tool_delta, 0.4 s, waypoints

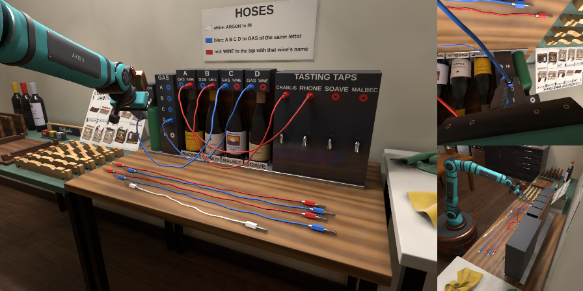R -278 204 957, 11 65 76, -99 -1 15, 15. Camera 427, -1 32 95, 100 3 0

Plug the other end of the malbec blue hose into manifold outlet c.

R439474580527498522485
